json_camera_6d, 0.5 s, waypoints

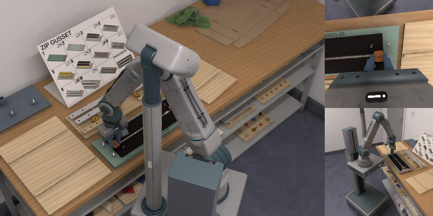R -190 137 1715, -1 69 73, -75 48 -46, 25. Base. Camera 1379, 0 -69 -72
{"arm": {"position": [-0.190, 0.137, 1.715], "rotation": [0.662, 0.549, -0.510, -0.749, 0.477, -0.459], "gripper": 0.025}, "base": [0.000, 0.000, 0.000]}

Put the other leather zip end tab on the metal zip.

{"arm": {"position": [-0.190, 0.145, 1.724], "rotation": [0.662, 0.549, -0.510, -0.749, 0.477, -0.459], "gripper": 0.019}, "base": [0.000, 0.000, 0.000]}
